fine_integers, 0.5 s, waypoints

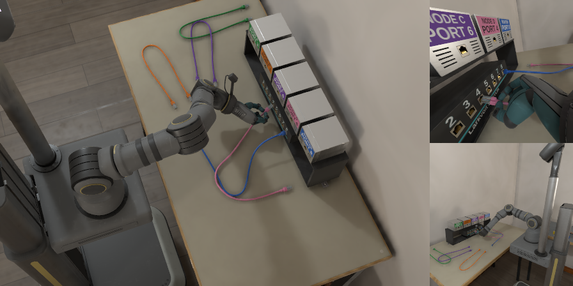R 613 121 846, 86 11 -50, 10 -99 -5, 0, tips 14 32 91, 16 47 93, 5 38 53. Base. Camera 133 -627 2351, 17 42 -89, 94 -35 2
61276,12136,84568,-26366,-853,-15245,0,1395,3201,9053,1570,4693,9309,548,3752,5321,0,0,0

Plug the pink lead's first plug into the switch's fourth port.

61180,12283,84896,-27987,777,-13576,11,2017,5836,6664,2281,1885,6605,550,3758,5320,-1,-13,-2
